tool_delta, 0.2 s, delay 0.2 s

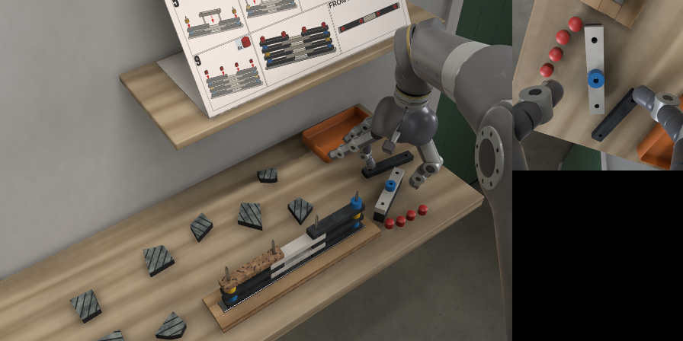R 228 747 714, -4 100 1, -84 -4 55, 72, tips 0 -47 176, 30 117 163, 0 47 178, -30 113 166. Base. Camera 847, -4 72 70, 100 6 0

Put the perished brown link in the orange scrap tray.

R521509448494503532568t500465500i500506495m500534500r500511492 B500500500
